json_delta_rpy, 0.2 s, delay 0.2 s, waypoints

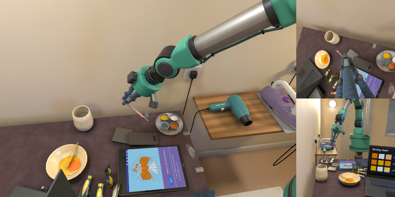R 499 739 256, 29 45 -84, 85 -53 1, 11. Camera -96 777 880, 68 -15 -72, -16 -99 5

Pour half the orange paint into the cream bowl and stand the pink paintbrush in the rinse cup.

{"arm": {"position": {"x": 36.0, "y": 95.4, "z": 10.0}, "rotation": {"roll": 8.1, "pitch": -4.9, "yaw": 0.6}, "grip": 0.00}}
